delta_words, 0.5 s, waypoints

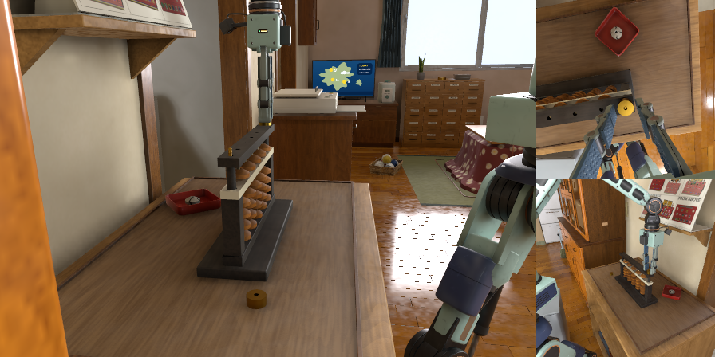R -7 111 910, -1 100 0, 8 0 100, 37. Base. Camera 339, 0 27 96, 100 2 0

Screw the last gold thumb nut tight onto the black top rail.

R right 18 up 37 near 31 ccw 16 B500500500
